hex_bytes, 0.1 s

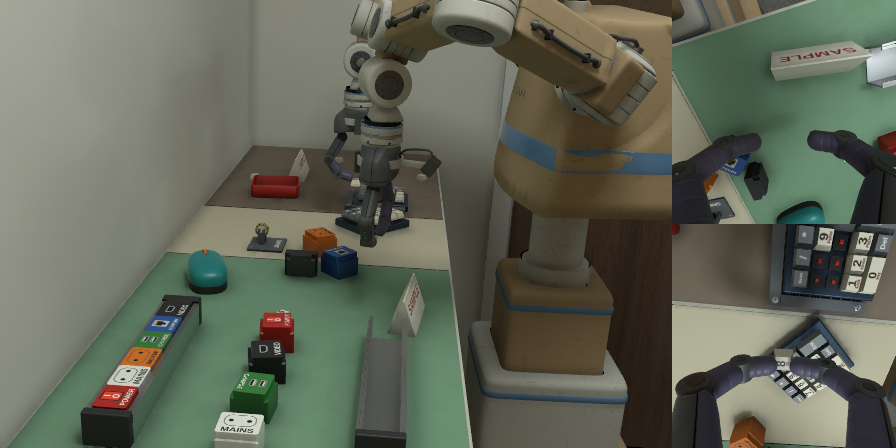R 54 428 1531, 0 100 0, 100 0 -4, 10, tips 0 -14 130, 0 13 130. L 73 407 1136, 0 100 0, -31 0 -95, 39, tips 0 29 130, 0 -27 131. Base. Camera 1355, 1 32 95, 100 -4 0

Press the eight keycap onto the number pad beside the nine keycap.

800800800800800800FFF800800800800800800800800800800800800B0B8008008008008008007A770C7D8
